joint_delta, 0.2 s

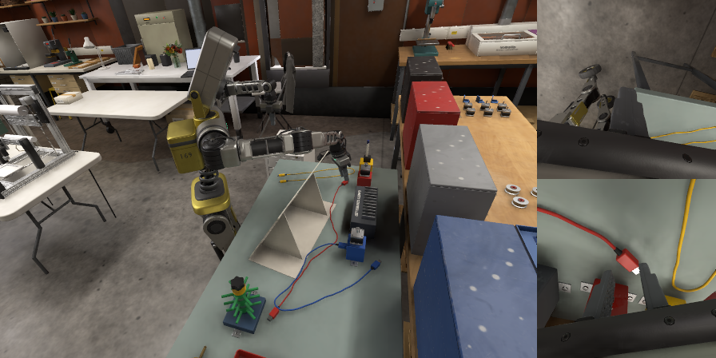R joints 91 9 -119 56 93 -62 50, 603 -109 926, 22 -10 -97, 3 99 -10, 32. L joints 87 74 -81 116 92 -96 -82, 379 329 1062, 0 1 -100, 84 -55 0, 0. Torso joints 485. Base. Camera 73 -1121 1719, 13 81 -57, 97 -23 -10

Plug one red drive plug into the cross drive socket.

R504503486512502520397500 L491500508501497500500500 T502
